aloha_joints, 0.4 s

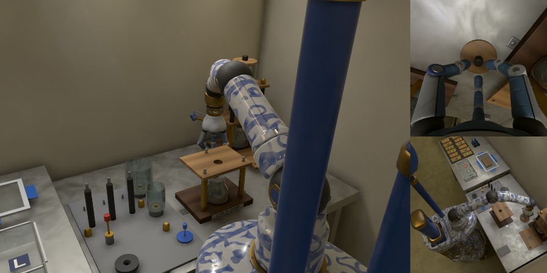R joints 11 62 -20 57 20 64 65, 638 -210 63, 0 0 -100, -8 -100 0, 32, tips 0 -26 146, 20 11 146, -20 11 146. Torso joints 519. Base. Camera -299 462 676, 75 -51 -43, -55 -84 3
[0.188, 1.085, -0.350, 0.993, 0.344, 1.116, 1.136, 0.23, 0.000, -0.026, 0.146, 0.020, 0.011, 0.146, -0.020, 0.011, 0.146, 0.519, 0.000, 0.000, 0.000]

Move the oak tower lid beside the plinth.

[0.189, 1.106, -0.346, 0.996, 0.348, 1.090, 1.135, 0.26, 0.000, -0.026, 0.147, 0.023, 0.013, 0.146, -0.022, 0.013, 0.146, 0.519, 0.000, 0.000, 0.000]
